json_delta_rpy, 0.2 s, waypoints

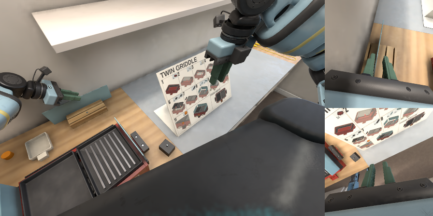R 359 -327 292, 1 0 -100, 0 -100 0, 21. L 698 150 109, 22 -67 -71, -97 -25 -7, 21. Base. Head -25 50. Camera 130 -33 547, 58 -27 -77, -42 -91 0

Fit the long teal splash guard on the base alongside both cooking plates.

{"right": {"position": {"x": -0.1, "y": 0.0, "z": 0.3}, "rotation": {"roll": -0.3, "pitch": -0.4, "yaw": 0.0}}, "left": {"position": {"x": -0.3, "y": 0.7, "z": -17.9}, "rotation": {"roll": 0.1, "pitch": 0.2, "yaw": 0.3}}, "base": {"forward": -0.1, "left": 0.1, "turn_left": 0.0}, "head": {"pan": 0.1, "tilt": 0.0}}
